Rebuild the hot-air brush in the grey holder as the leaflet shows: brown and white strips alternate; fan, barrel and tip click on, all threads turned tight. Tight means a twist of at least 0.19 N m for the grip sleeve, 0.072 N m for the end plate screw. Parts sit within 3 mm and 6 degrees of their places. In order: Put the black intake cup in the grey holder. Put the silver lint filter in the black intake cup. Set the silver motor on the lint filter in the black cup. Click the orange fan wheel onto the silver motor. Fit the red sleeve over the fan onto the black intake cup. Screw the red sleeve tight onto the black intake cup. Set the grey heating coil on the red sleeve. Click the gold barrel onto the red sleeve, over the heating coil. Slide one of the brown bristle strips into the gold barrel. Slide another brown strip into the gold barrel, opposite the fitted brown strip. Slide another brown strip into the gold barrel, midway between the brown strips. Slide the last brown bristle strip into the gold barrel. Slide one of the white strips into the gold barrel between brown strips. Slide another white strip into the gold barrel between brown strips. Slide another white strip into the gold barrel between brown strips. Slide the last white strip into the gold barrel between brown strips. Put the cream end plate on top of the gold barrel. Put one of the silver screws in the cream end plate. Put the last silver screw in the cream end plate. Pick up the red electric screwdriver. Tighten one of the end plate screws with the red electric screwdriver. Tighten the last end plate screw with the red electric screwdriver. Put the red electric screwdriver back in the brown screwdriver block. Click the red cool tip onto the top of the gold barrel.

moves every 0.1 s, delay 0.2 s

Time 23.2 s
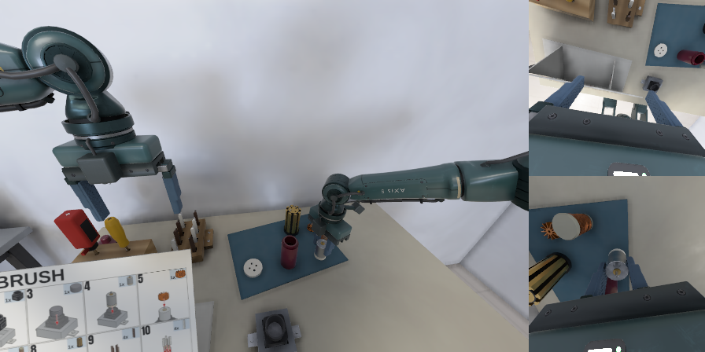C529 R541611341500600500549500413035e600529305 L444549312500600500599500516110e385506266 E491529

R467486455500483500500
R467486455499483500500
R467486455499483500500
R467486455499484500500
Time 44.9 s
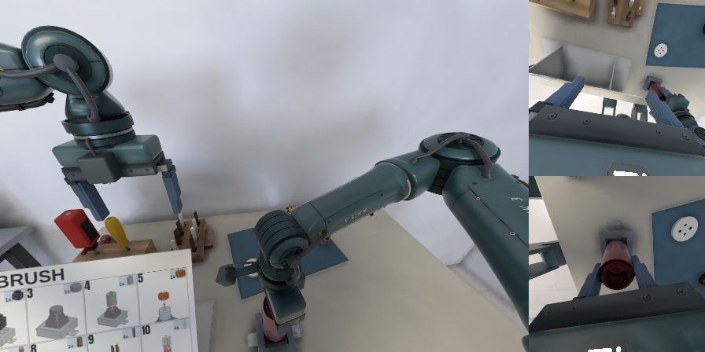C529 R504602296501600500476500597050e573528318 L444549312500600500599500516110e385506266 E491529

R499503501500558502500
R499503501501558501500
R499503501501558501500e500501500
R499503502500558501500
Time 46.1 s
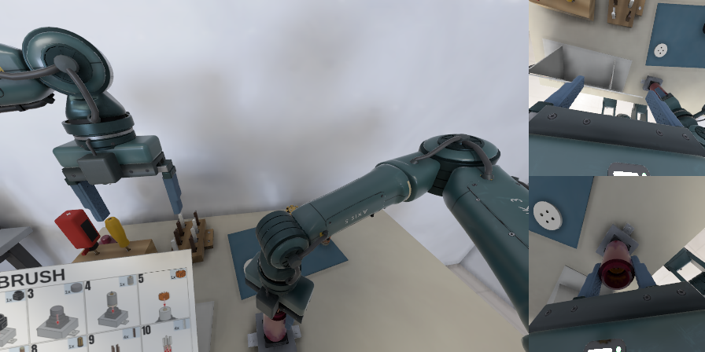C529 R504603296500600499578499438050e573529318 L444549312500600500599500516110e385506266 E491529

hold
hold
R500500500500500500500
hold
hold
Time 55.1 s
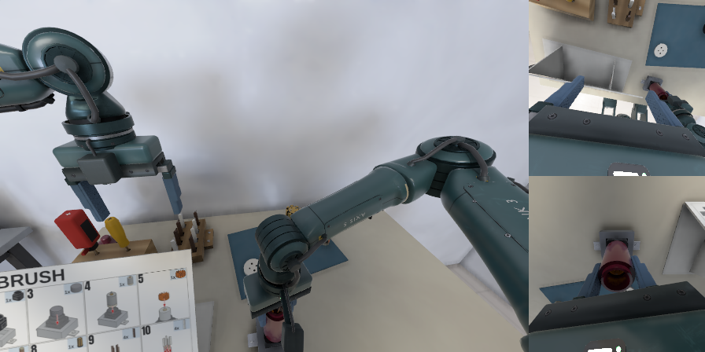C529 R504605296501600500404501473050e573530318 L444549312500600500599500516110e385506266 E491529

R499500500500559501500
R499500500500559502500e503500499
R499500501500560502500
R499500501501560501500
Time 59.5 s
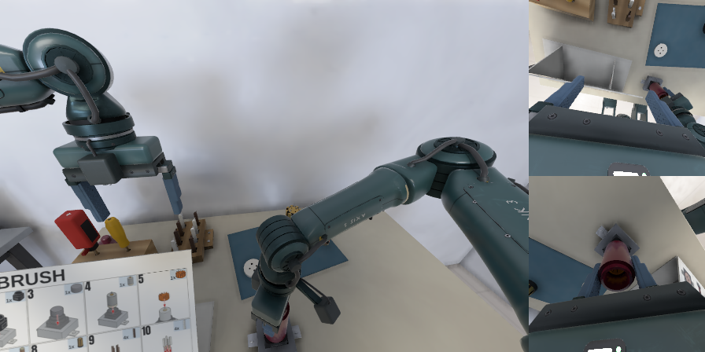C529 R504605296500600500454500411050e573530318 L444549312500600500599500516110e385506266 E491529

R500500500499559500500
R500500500499560500500
R500500500500559501500e499499499
R499500500500559501500
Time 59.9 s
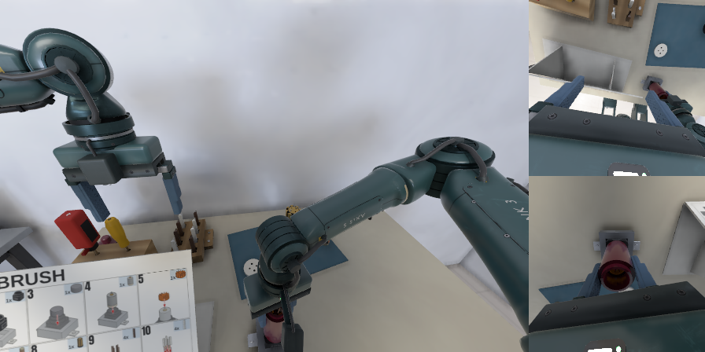C529 R504605296500600500407500463050e573530319 L444549312500600500599500516110e385506266 E491529

R499500500500559501500
R499500500500560501500
R499500500500560501500e502500500
R499500501500559501500
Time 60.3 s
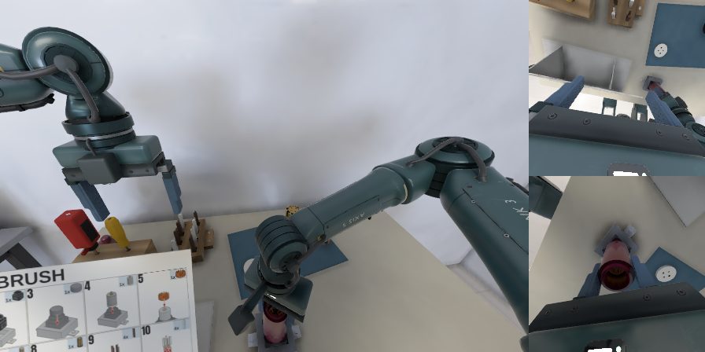C529 R504605296501600500411501546050e573530319 L444549312500600500599500516110e385506266 E491529

R499500501501559501500
R499500501501559501500
R500500501501559501500e499499499
R500500501500560500500
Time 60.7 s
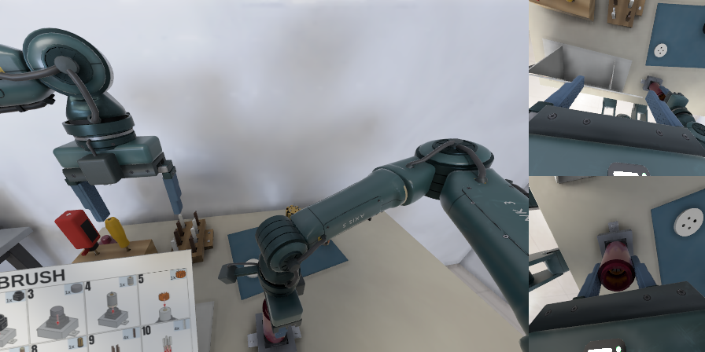C529 R504605296501600499487501599050e573531319 L444549312500600500599500516110e385506266 E491529

R500500501500559500500
R500500501500559500500
R500501500500559500500e499500500
R500501500500560500500
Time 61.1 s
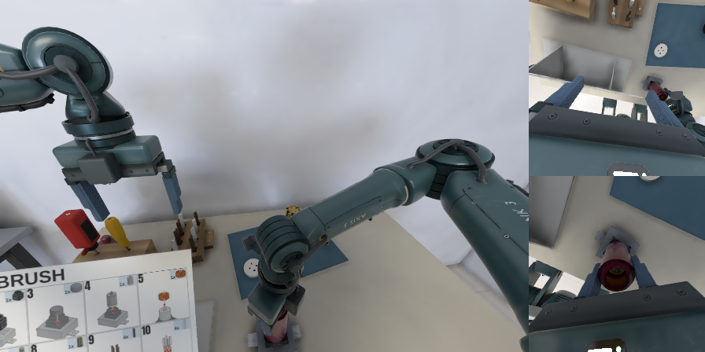C529 R504605296500600500566500575050e573531319 L444549312500600500599500516110e385506266 E491529

R499500500500559500500
R499500500500560501500
R499500500500560501500e500500500
R500501500500557501500
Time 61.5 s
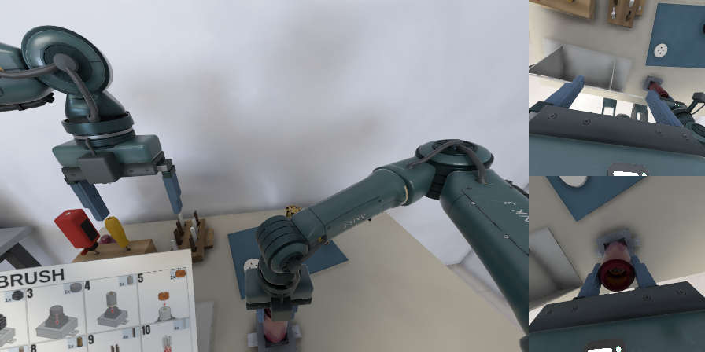C529 R504605296501600500600499510050e573531319 L444549312500600500599500516110e385506266 E491529

R500501501500537501500
R499500501499516501500
hold
R499500500500501501500
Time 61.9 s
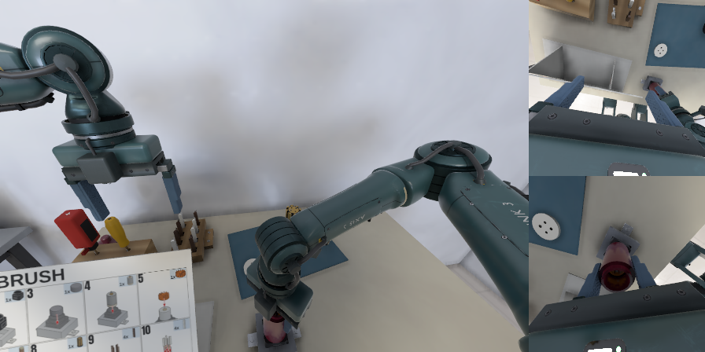C529 R504605296501600500575500434050e573532319 L444549312500600500599500516110e385506266 E491529

R499500500
hold
R499500500500497501510
R499500500501480501507
R499500500501462501500
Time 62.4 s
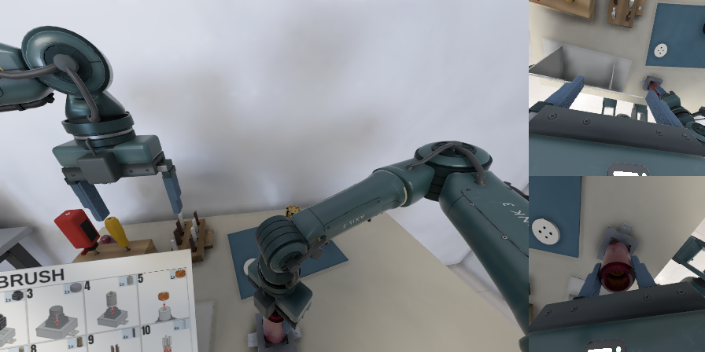C529 R504605296501600500573499431050e573532319 L444549312500600500599500516110e385506266 E491529

R500500500500453500500e500497500
R500500500500451500500
R500500500500450500500
R500500500500450500500
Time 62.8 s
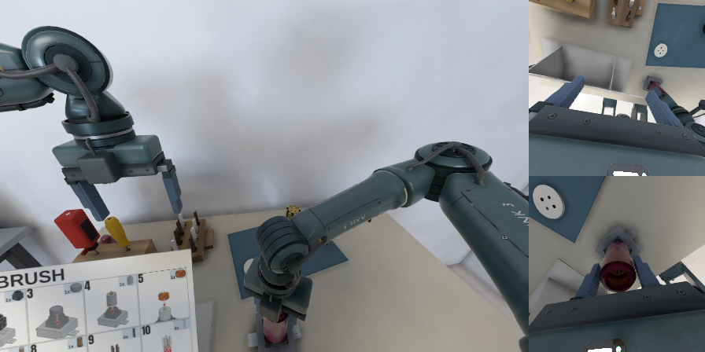C529 R504605296500600500595500470057e573532319 L444549312500600500599500516110e385506266 E491529

R500500500500450500500e500497500
R500500500501451500500
R500500500501451500500
R500500500500457500489
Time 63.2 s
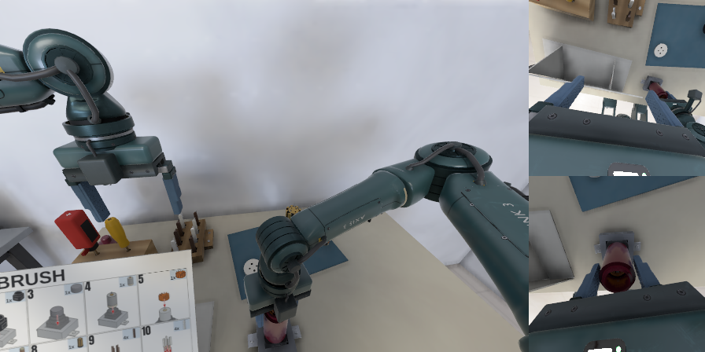C529 R504606296500600500591500541057e573532319 L444549312500600500599500516110e385506266 E491529

R500500500500490500500
R500500500500527500500
R501500500500546500500e499498499
R500500500499550500500
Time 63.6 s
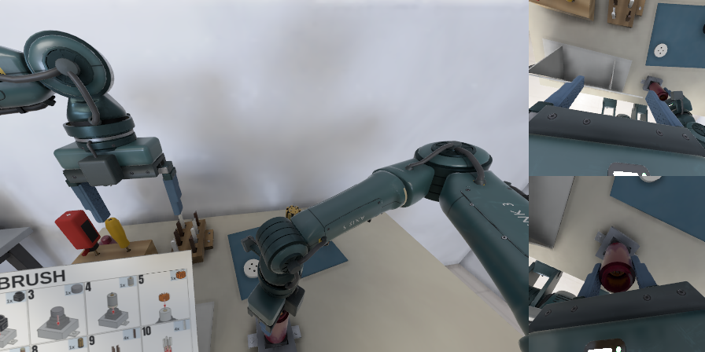C529 R504606296500600500561500579051e573532319 L444550312500600500599500516110e385506266 E491529

R500500500499551500500
R500500500500552500500
R500500500500552501500
R499500500499552501500e501500500
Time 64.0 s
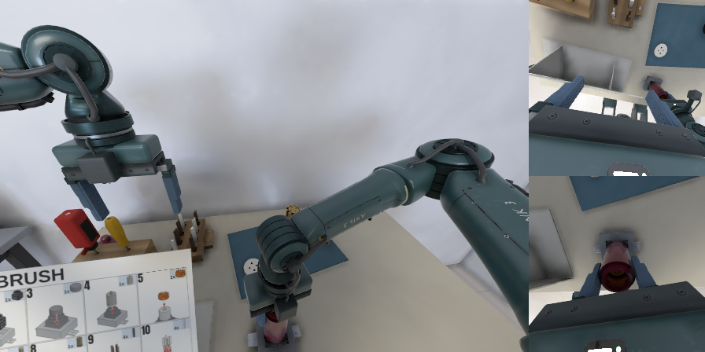C529 R504605296500600500597500524049e573531319 L444549312500600500599500516110e385506266 E491529

R499501500499552501500
R499501500500549500500
R499501500500532500500
R499500501500514501500
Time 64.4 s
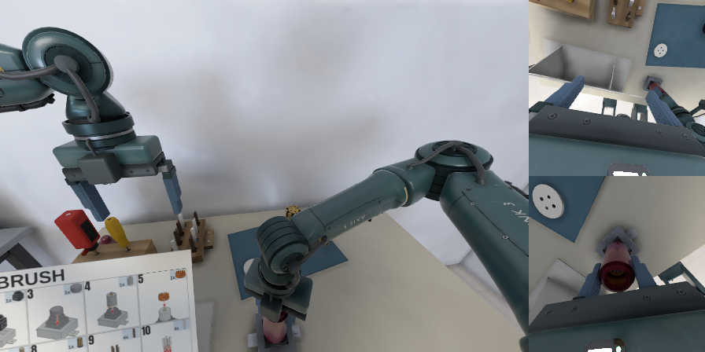C529 R504606296500600500589500454051e573532319 L444549312500600500599500516110e385506266 E491529

hold
hold
R499500501500500501512
hold
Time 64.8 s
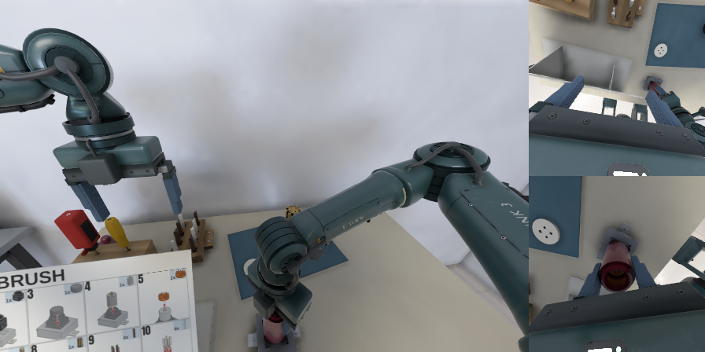C529 R504606296501600500573499431050e573532319 L444549312500600500599500516110e385506266 E491529

hold
hold
R500495499
R500486499
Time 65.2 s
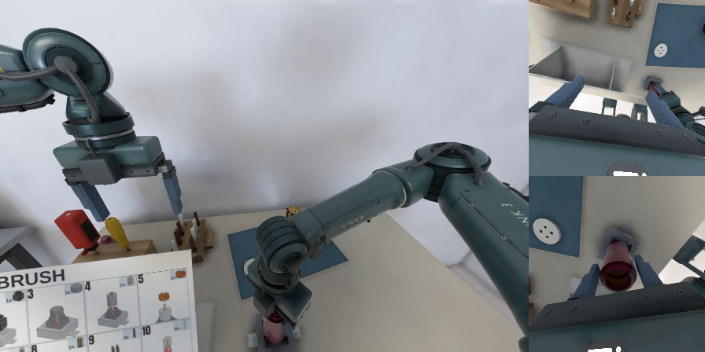C529 R504606296501600500573499431062e573532319 L444549312500600500599500516110e385506266 E491529

R500477500
R500472500
R505473506500504500488
R513478518500510500500
